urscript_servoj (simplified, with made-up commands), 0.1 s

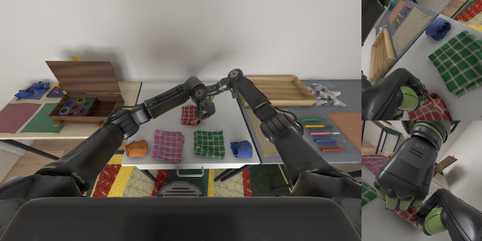R joints 58 23 -47 51 99 -81 -75, 562 -119 843, -6 23 -97, 2 97 22, 0, tips 15 34 124, 19 49 125, 4 48 125, -13 47 121, -28 49 109. L joints 61 0 -67 74 58 -75 -27, 480 -114 843, 15 22 -96, -4 97 22, 0, tips 14 -39 125, 22 -53 126, 4 -50 127, -13 -48 122, -28 -49 109. Torso joints 401. Base. Head 0 55. Camera 96 -2 1363, 57 0 -82, 0 -100 0
right: servoj([1.0074, 0.4060, -0.8181, 0.8988, 1.7214, -1.4083, -1.3128])
right: rq_move(255)
right: set_thumb([0.015, 0.034, 0.124])
right: set_index([0.019, 0.049, 0.125])
right: set_middle([0.004, 0.048, 0.125])
right: set_ring([-0.013, 0.047, 0.121])
right: set_little([-0.028, 0.049, 0.109])
left: servoj([1.0562, -0.0004, -1.1741, 1.2940, 1.0043, -1.3140, -0.4763])
left: rq_move(255)
left: set_thumb([0.014, -0.039, 0.125])
left: set_index([0.022, -0.053, 0.126])
left: set_middle([0.004, -0.050, 0.127])
left: set_ring([-0.013, -0.048, 0.122])
left: set_little([-0.028, -0.049, 0.109])
set_torso([0.401])
set_base([0.000, 0.000, 0.0000])
set_head([-0.0018, 0.9607])

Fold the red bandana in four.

right: servoj([1.0092, 0.4050, -0.8338, 0.8544, 1.6966, -1.4186, -1.3541])
right: set_thumb([0.017, 0.051, 0.119])
right: set_index([0.019, 0.037, 0.120])
right: set_middle([0.005, 0.045, 0.123])
right: set_little([-0.028, 0.050, 0.109])
left: servoj([1.0223, -0.0227, -1.1759, 1.2498, 0.9938, -1.2434, -0.5105])
left: set_thumb([0.017, -0.059, 0.117])
left: set_index([0.020, -0.042, 0.122])
left: set_middle([0.005, -0.042, 0.123])
left: set_little([-0.028, -0.050, 0.109])
set_base([0.000, 0.000, -0.0003])
set_head([-0.0045, 0.9608])
